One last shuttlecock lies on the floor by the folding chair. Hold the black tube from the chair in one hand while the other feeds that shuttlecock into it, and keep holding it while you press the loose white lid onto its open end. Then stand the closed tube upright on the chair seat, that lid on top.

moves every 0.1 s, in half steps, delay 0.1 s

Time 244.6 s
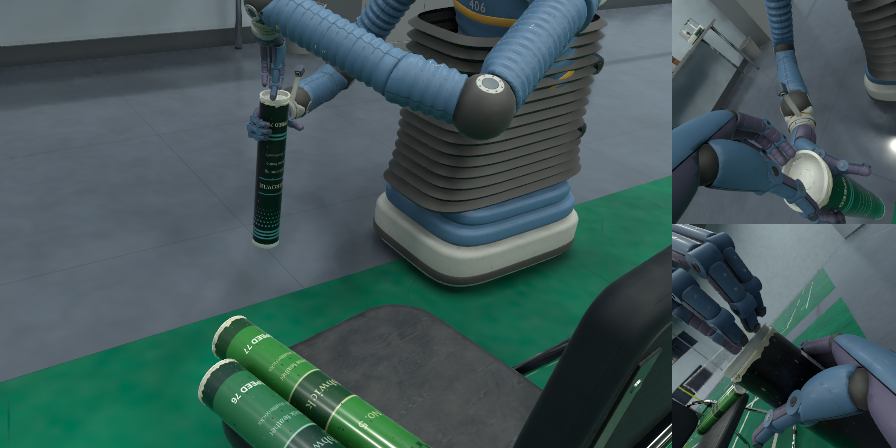C530 R481641615535493407407504465060t509507645i522583641m507580642r491585637e521660787 L475620619500600500498500400053t515493644i523425642m506425642r490424637e572592533

Li500501501
Rt504519501r500497500 L500500500
L498500501
L497500500
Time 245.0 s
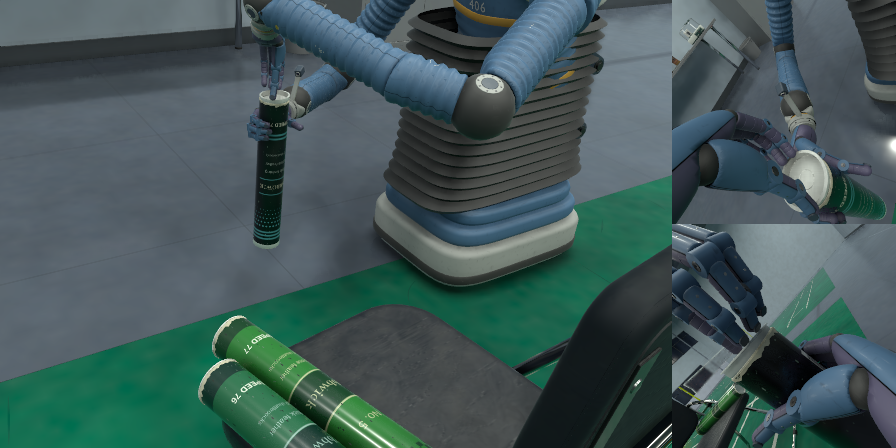C530 R481641615535493407407504465060t509507645i522584641m507580642r491585637e520660787 L475620619500600500498500400053t515493644i523425643m506425642r490424637e571592533

hold
Lt500499500
hold
Li500500499
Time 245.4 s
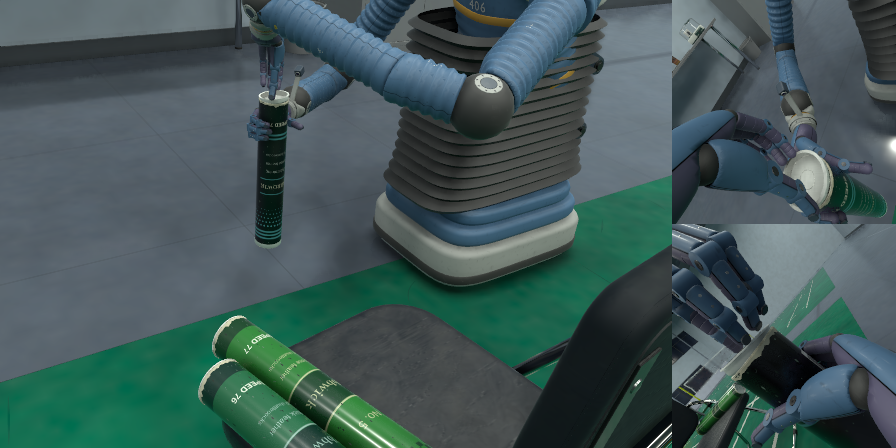C530 R481641615535493407407504464061t510506645i522584641m507580642r491585637e520660787 L474620619500600500498500400053t515493644i523425643m506425642r490424637e571592533

hold
L501498502
L501492502t500498500i499500500
L501486502
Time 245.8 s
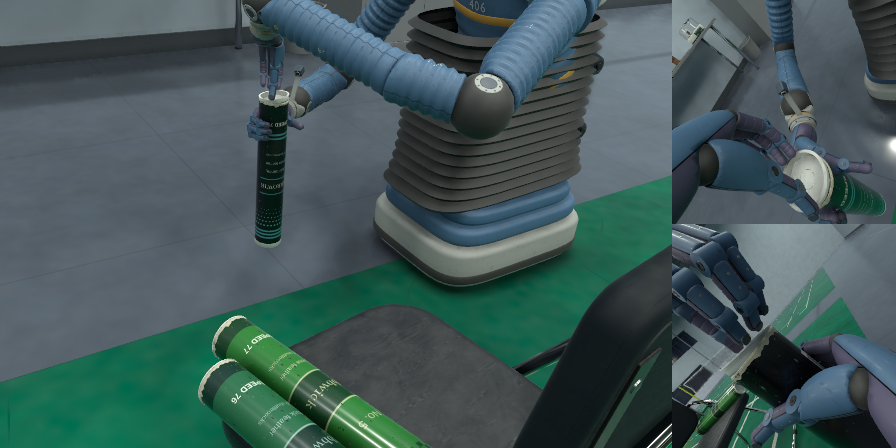C530 R481640615535493407407504465061t510506645i522584641m507580642r491585637e520660787 L474620619500600499498499400053t515493644i523425642m506425642r490424637e571592533

L503480500502498499500
L502480499502492499500t500501500i501500500
L500486500502484499500
L501492502502478496500e509498492
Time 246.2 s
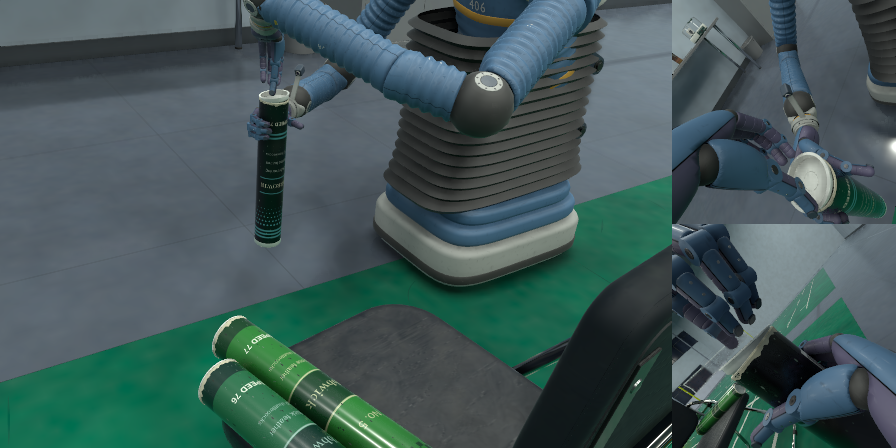C530 R481640615535493407407504465061t511506645i522584641m507580642r491585637e520660787 L474617619500600500501500400051t515491644i523425642m506425642r490424637e571591533

L503496500502476496500
L503496500502476496500
L503498500503476497500
L501498502503474497500
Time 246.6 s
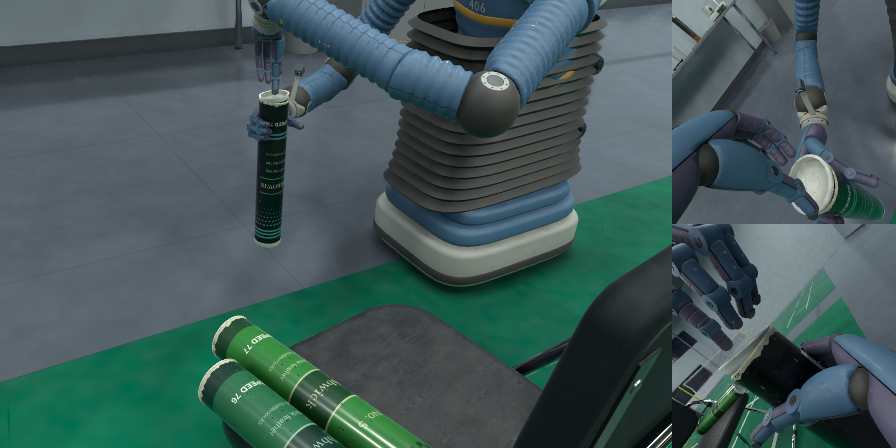C530 R481640615535493407407504465061t511506645i522584641m507580642r491585637e520660787 L475617619504600501518501402052t515492644i523425642m506425642r490424637e573591531

L503498500503474497500
L503496500502474496500
L503496500502476496500
L501496502503476497500
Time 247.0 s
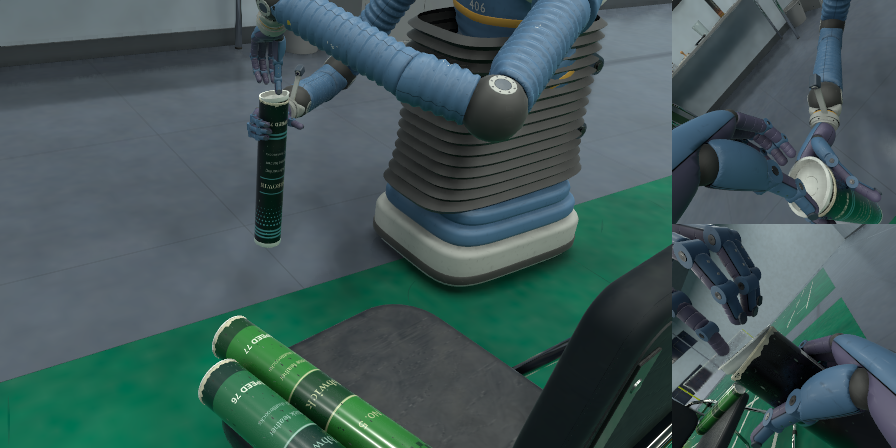C530 R481640615535493407407504465061t511506645i522584641m507580642r491585637e520660787 L475617619506600504536502407052t515492644i523425642m506425642r490424637e576592529

L504498502503474497500
L503498500500474497500e512498492
L503498500500476497500
L501496502503476497500
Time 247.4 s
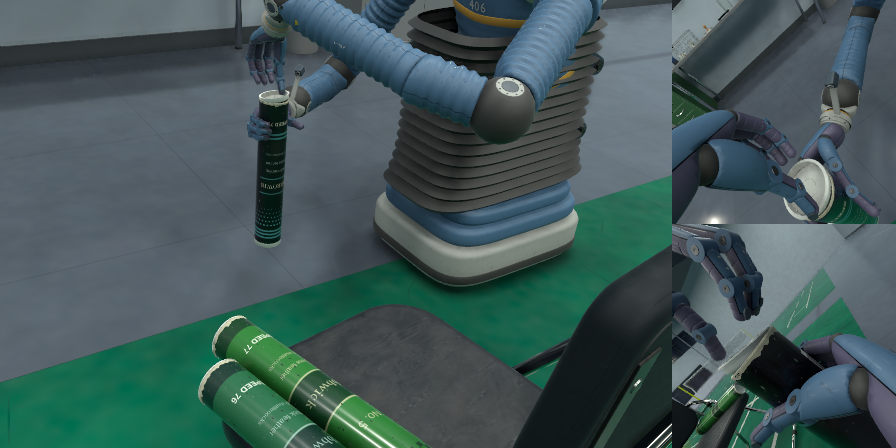C530 R481640615535493407407504465061t511506645i522584641m507580642r491585637e520660787 L475617620508599507553502415052t515492644i523425642m506425642r490424637e579591528

L503500500503474497500
L503498500502474496500
Rt501520502m500496499 L504496502502476496500
L501496502503476497500
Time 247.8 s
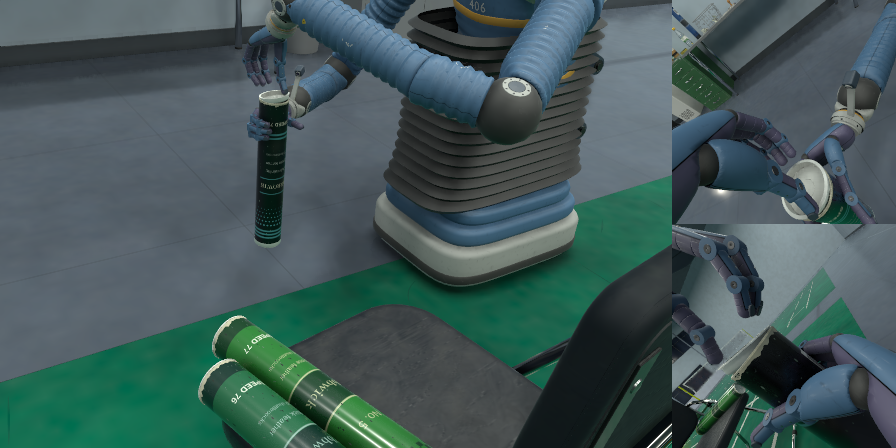C530 R481640615535493407407504465061t511506645i522584641m507580642r491585637e520660787 L475617620509599510568501427052t515492644i523425642m506425642r490424637e581591526

L501498502503474497500e509498495
L503498500502476496500
L503496500500480497500
L503496500502484499500
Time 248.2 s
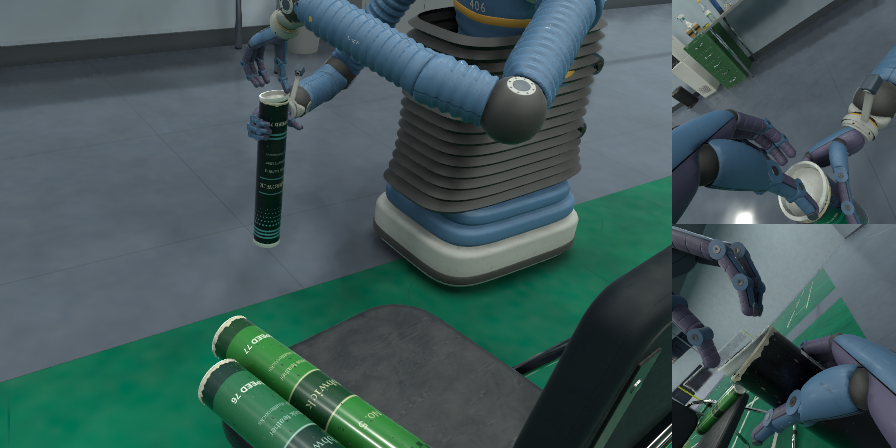C530 R481640615535493407407504465058t510509646i523584641m507580642r491585637e520660787 L476617620509599513581500441052t515492644i523425642m506425642r490424637e583590525

L503496500502490499500
hold
hold
Lt499505499i500498500m500491500
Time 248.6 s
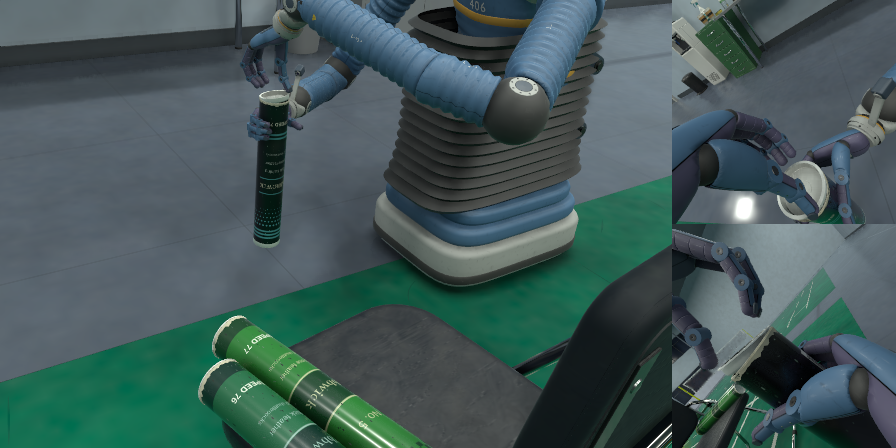C530 R481640615535493407407504465058t510509646i523584641m507580642r491585637e520660787 L476617620509598515585500447052t515492644i523425642m506425642r490424637e584591525

Lm500490500
Lm500490500
Lm500493500
Lm500496500
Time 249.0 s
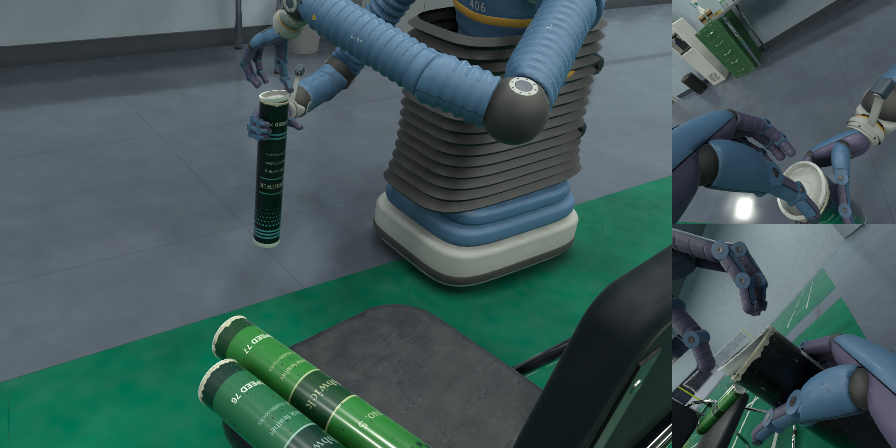C530 R481640615535493407407504465058t510509646i523584641m507580642r491585637e520660787 L476617620509598515585500447062t514496643i523423642m506415642r490424637e584591525

Lt500501500
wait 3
Lt501497500i500503500r500501500
hold
hold
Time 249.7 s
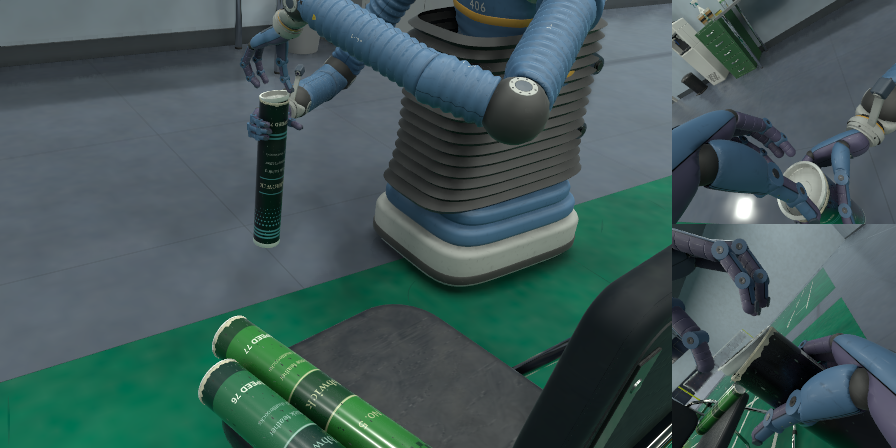C530 R481640615535493407407504465058t510509646i523584641m507580642r491585637e520660787 L476617620509598515585500447064t514496643i523424642m506411642r490424637e584591525

hold
hold
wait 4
L501498502498500501500
L504502502497500503500
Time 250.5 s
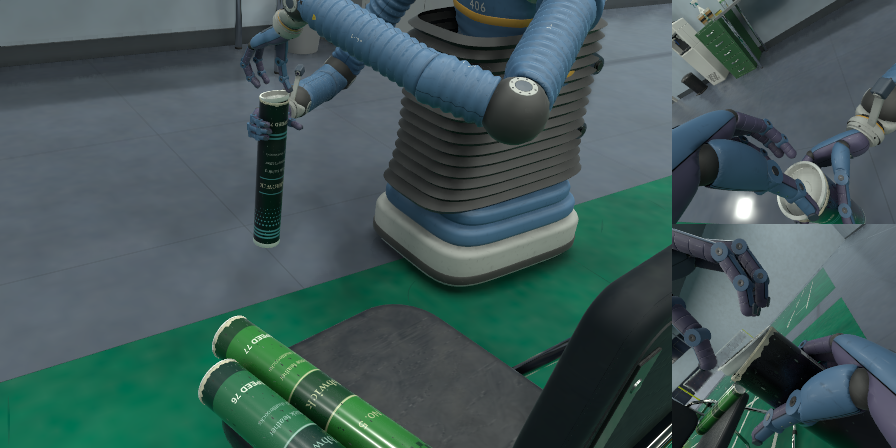C530 R481640615535493407407504465058t510509646i523584641m507580642r491585637e520660787 L476617620509598515585500447059t515493644i523426642m506411642r490425637e584591525

L504504502497498503500
L504504499497498503500
L503504500
L503504500
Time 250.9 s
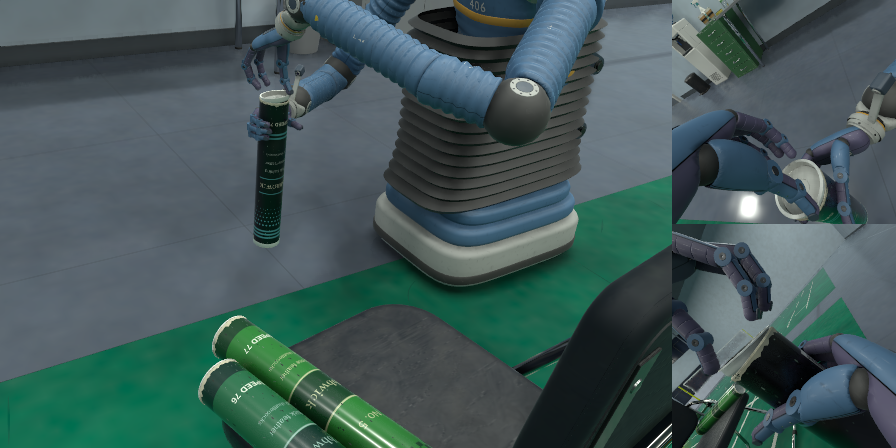C530 R481640615535493407407504465058t510509646i523584641m507580642r491585637e520660787 L476619620508599513585500448059t515493644i523426642m506411642r490425637e584591525

L501504502t499503500
Rt502516500r499496500 L501504502t499504500
L500502500
L500502500t500501500
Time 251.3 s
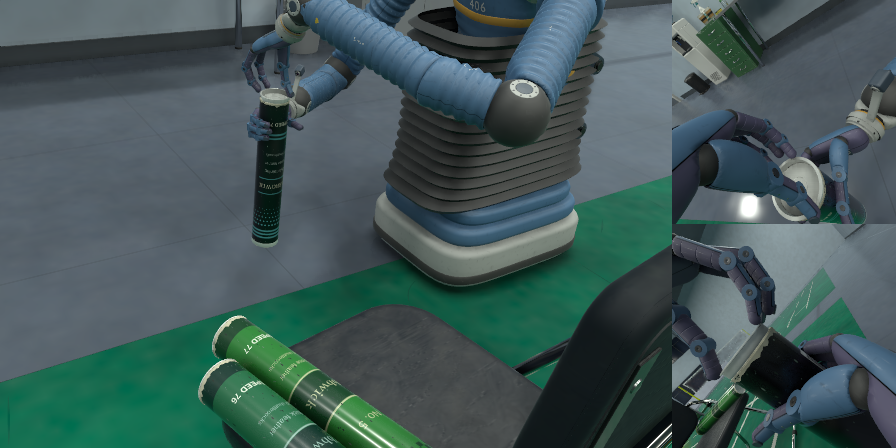C530 R481640615535493407407504465060t509507645i523584641m507580642r490585638e520660787 L476620621508599513585500448062t514496644i523426642m506411642r490425637e584592525

Lt500497500
Lt501493500
L503498500t501489501
Rt504519502i499483498r500497500 Lt501490501
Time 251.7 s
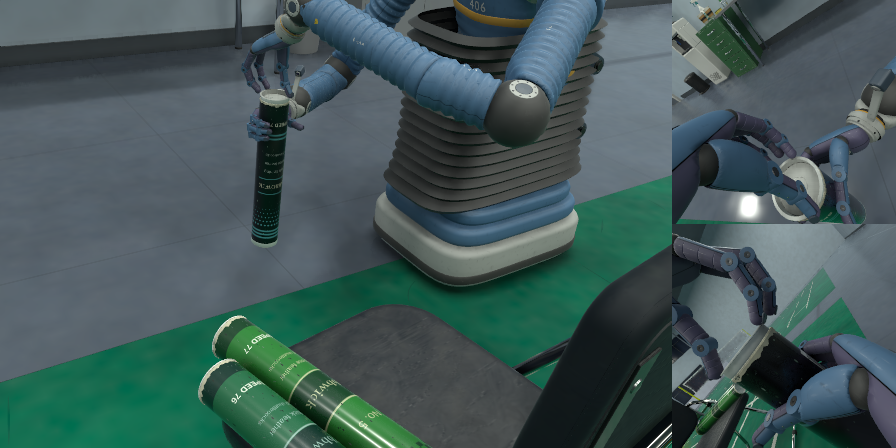C530 R481640615535493407407504465061t509506644i522584641m507580642r490585638e520660787 L476620621508599512585500448059t515492644i523426642m506411642r490425637e584592525

Lt500495501i499501501
L500498500501498502500t500502500
L500498500501494502500t499508499i498502500
L500500500501488502500t499512498i499503499
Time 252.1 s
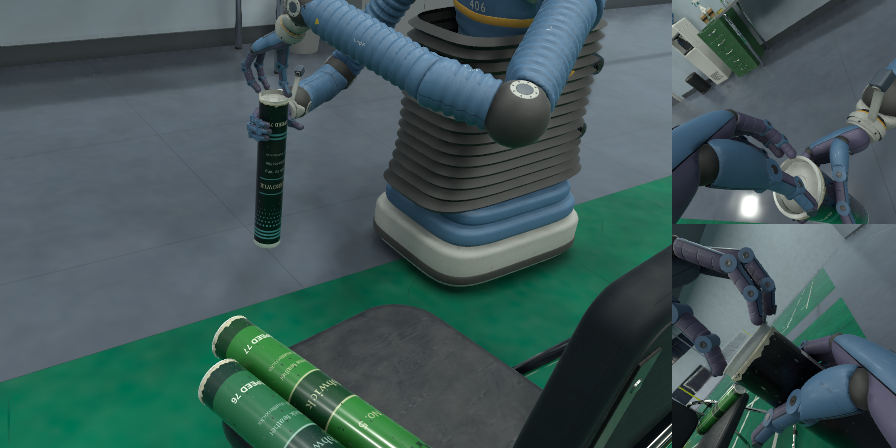C530 R481640615535493407407504464060t510507645i522584641m507580642r490585638e520660787 L476620620507599513586501449056t515490644i523426643m506411642r490425637e585592525

L503500500501482502500t498513498
L503500500501480502500i501501499
L502500499501478502500t500499500i501500499
L499498498500478500500t501493501i501498500
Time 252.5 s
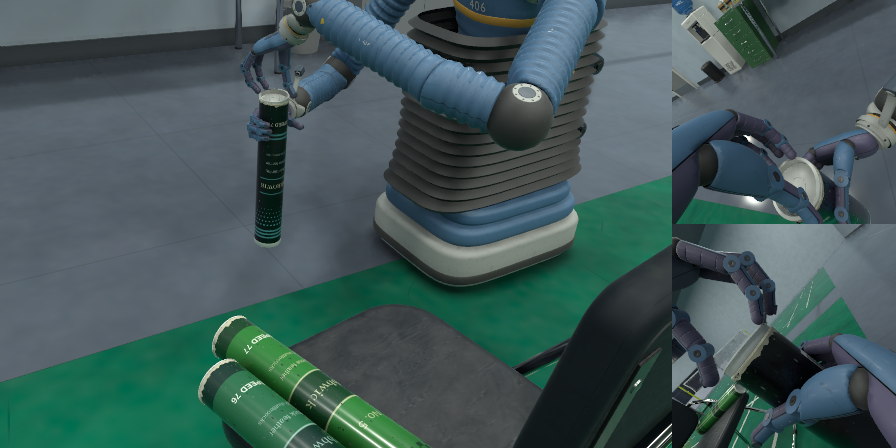C530 R481640614535493407407504464060t510507645i522584641m507580642r490585638e520660787 L476621621504599515592502460069t513503642i523428642m506411642r490425637e586593525

L500498500500478500500t501492501i500497501
L500496500500478500500i499497502
L500498500500480500500t501494501e498504501
L500498500500480500500t501493501i498501501
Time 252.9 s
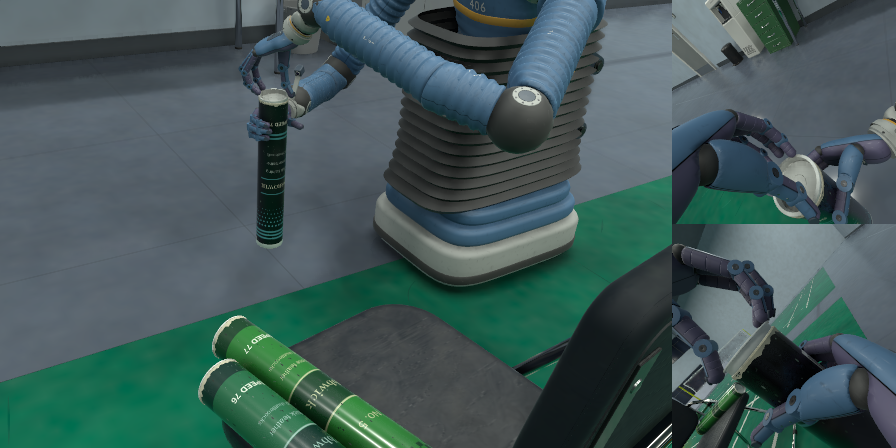C530 R481640615535493407407504464060t511507645i522584641m507580642r490585638e520660787 L476621620502599516597502476063t514496643i523424643m506411642r490425637e586595525

L500498500500482500500t501492501i498504500
L501498502500486500500i499507499
L501498502500490500500t502492501i500508498
Li501508498
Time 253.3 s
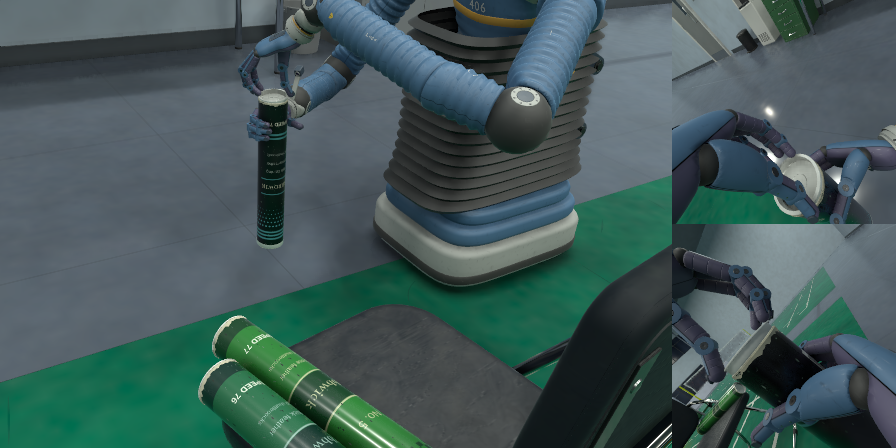C530 R481640615535493407407504464060t511507645i522584641m507580642r490585638e520660788 L475621620501599517599502487062t514494643i523423644m506411642r490425637e586595525

Rt501518501r501496499 Li500508498
Li500509498
hold
hold
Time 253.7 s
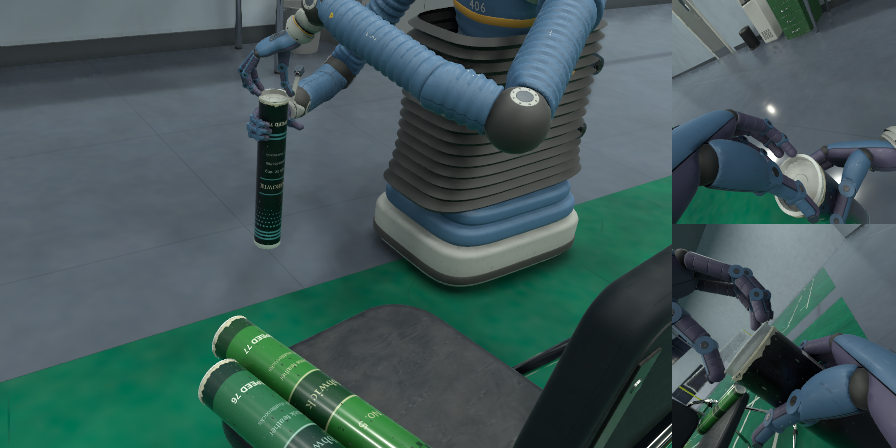C530 R481640615535493407407504464060t509507645i522584641m507580642r490585638e520660788 L475621620501599516599501489061t514494643i524425643m506411642r490425637e586595525

L500498503501504502500
L501498502501510502500
L501498502500520503500
L501498502498526501500
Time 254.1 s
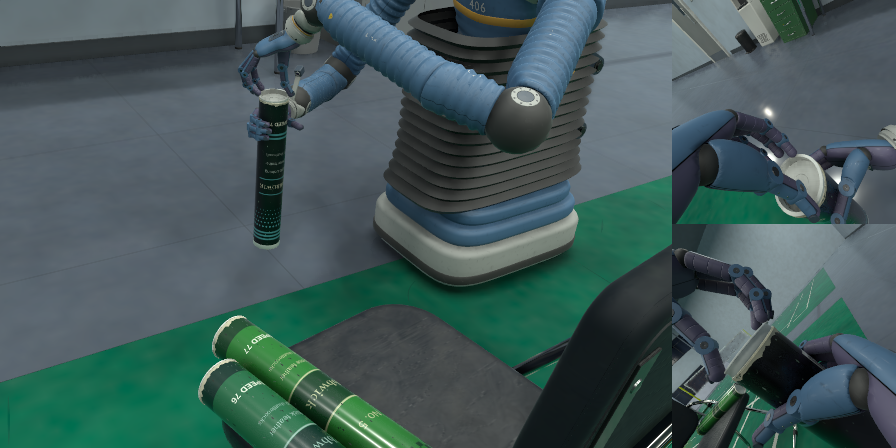C530 R481640615535493407407504465060t509507645i522584641m507580642r491585638e520660787 L475621620501599517599502484061t515494644i524425643m506411642r490425637e586595525

Rt504519502r500497500 L501500502498530501500
L502500499501532502500t499506499i498497500
L502500499501534502500t498510499i497494500e500494497
L502500499500534500500t497513498i497492500
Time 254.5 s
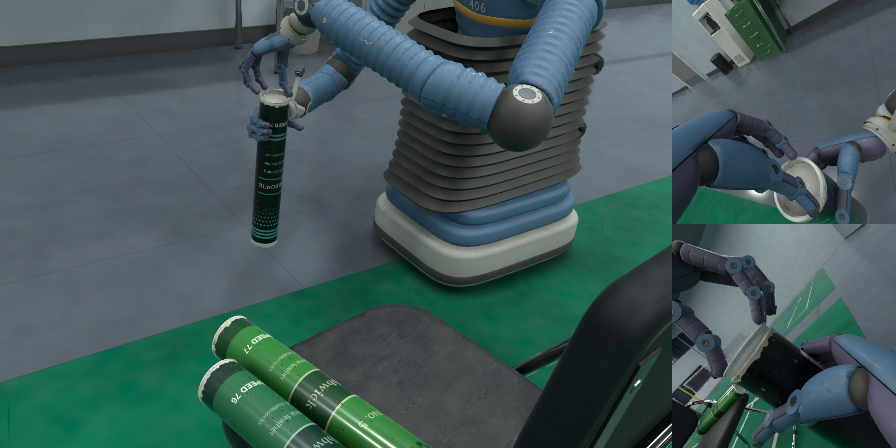C530 R481641615535493407407504465059t509508645i523584641m507580642r490585638e521660787 L476621620504599516593502463058t516492644i523428642m506411642r490425637e586594525

L502500499498534501500t497511498
L503498500498532501500t499504499i501501500
L503496500500532500500t501495501i503506500
L503496500500532500500t501491501i503508500
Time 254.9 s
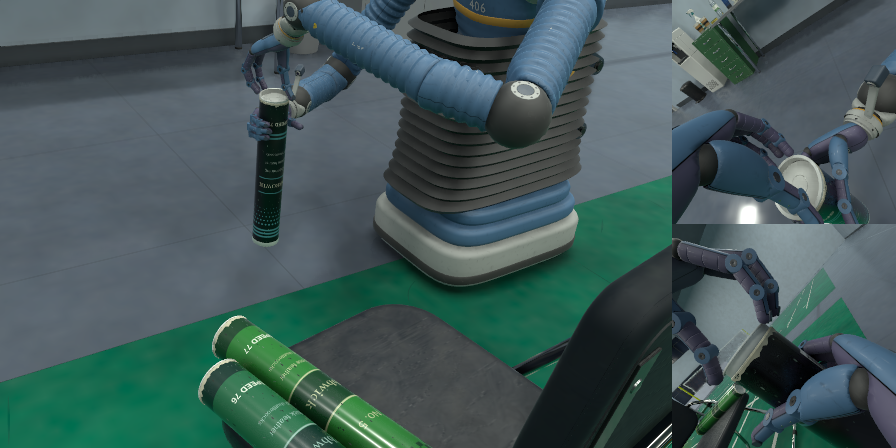C530 R481640615535493407407504465059t510508646i523584641m507580642r490585638e520660787 L476621620507599513581502441072t514504642i522422642m506411642r490425637e585592524

L502496499500532500500i503509500
L502496499500528500500t501493501i502510500
L502498499500522500500t501493501i500509499
L502498499500514500500i497507498e493498504
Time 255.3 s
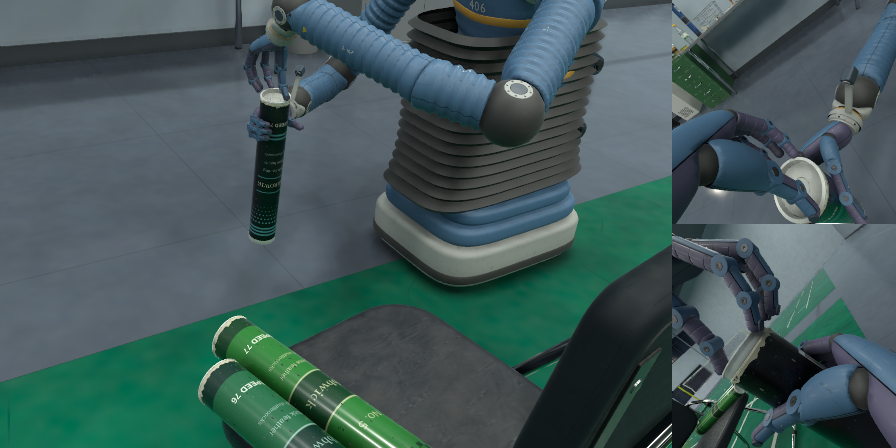C530 R481640614535494407407504465059t510508646i523584641m507580642r491585638e520660787 L476621620510599511566502425058t515493644i526429643m506411642r490425637e582592526

L502496499500506500500t500498500i496503498
L502496499t499503500i496499498
L502498499500500500500i496496499
Rt503517501i499482498r500497499 L502498499t499504499i497495499
